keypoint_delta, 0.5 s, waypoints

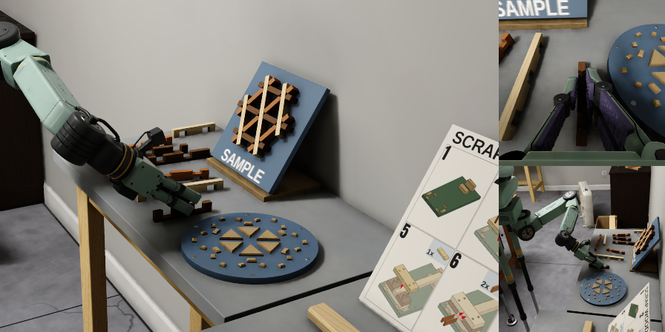R -93 576 1238, 69 60 40, 50 0 -87, 11. Base. Camera 609, 2 38 93, 100 -4 0

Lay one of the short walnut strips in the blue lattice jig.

R502448496513501480500501497 B500500500
